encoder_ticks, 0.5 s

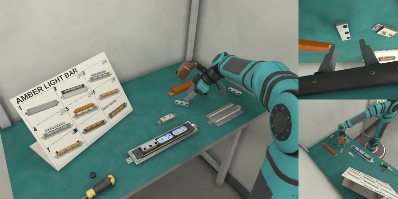R joints 38 -2 116 40 61 -92, 596 -264 68, 47 34 -81, -58 81 0, 48. Camera 26 399 732, 62 -47 -63, -61 -79 -1
2484,2028,3368,2498,2746,1001,48

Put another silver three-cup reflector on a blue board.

2478,2034,3374,2502,2716,1010,48
